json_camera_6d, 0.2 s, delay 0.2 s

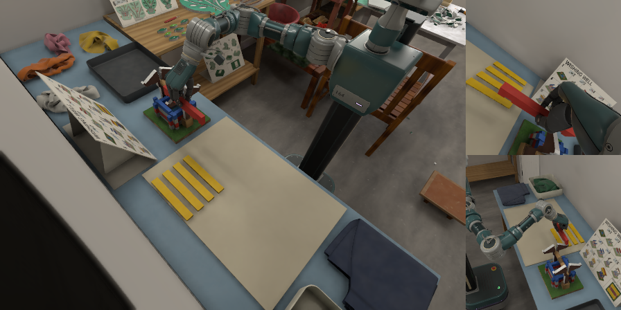R -169 -183 832, -6 58 81, -70 56 -45, 4, tips 15 33 125, 15 61 126, 6 44 72, -10 40 64, -21 40 58. Base. Camera 835, 6 -57 -82
{"arm": {"position": [-0.169, -0.183, 0.832], "rotation": [0.715, 0.594, -0.369, -0.697, 0.559, -0.450], "gripper": 0.004, "thumb": [0.015, 0.033, 0.125], "index": [0.015, 0.061, 0.126], "middle": [0.006, 0.044, 0.072], "ring": [-0.010, 0.040, 0.064], "little": [-0.021, 0.040, 0.058]}, "base": [0.000, 0.000, 0.000]}

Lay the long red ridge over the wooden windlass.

{"arm": {"position": [-0.220, -0.293, 0.874], "rotation": [0.708, 0.603, -0.367, -0.703, 0.555, -0.444], "gripper": 0.000, "thumb": [0.015, 0.036, 0.124], "index": [0.016, 0.058, 0.125], "middle": [0.006, 0.043, 0.072], "ring": [-0.010, 0.040, 0.064], "little": [-0.021, 0.040, 0.059]}, "base": [0.000, 0.000, 0.000]}
